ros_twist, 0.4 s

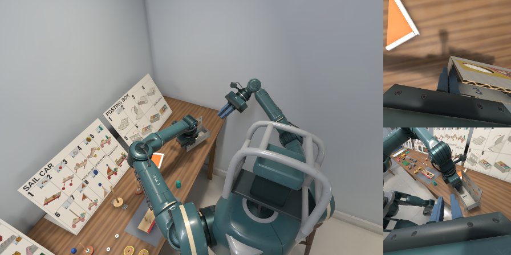R 542 -104 1020, -16 82 -55, 98 17 -4, 16. L 553 76 833, 18 5 -98, 40 -92 3, 1. Base. Camera -194 277 1730, 68 -21 -70, -29 -96 0

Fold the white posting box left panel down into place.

right_twist: {linear: {x: 0.000, y: 0.000, z: 0.000}, angular: {x: 0.00, y: 0.00, z: 0.00}}
right_gripper: {position: 0.016}
left_twist: {linear: {x: 0.002, y: -0.001, z: -0.098}, angular: {x: 0.09, y: 0.08, z: 0.44}}
left_gripper: {position: 0.000}
cmd_vel: {linear: {x: 0.000, y: 0.000}, angular: {z: 0.000}}
